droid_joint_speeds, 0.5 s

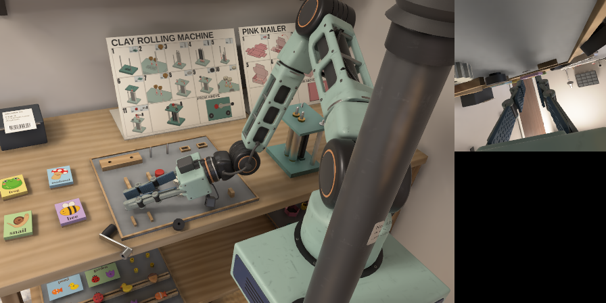R joints 27 65 24 124 95 48 -8, 436 236 39, 25 90 -36, -96 27 0, 26. Torso joints 417. Base. Camera -280 430 698, 70 -43 -57, -47 -88 9

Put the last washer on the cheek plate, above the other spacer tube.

[-0.01, 0.07, -0.02, -0.04, -0.01, 0.01, -0.03, 0.81, 0.000, 0.000, 0.000, 0.000]
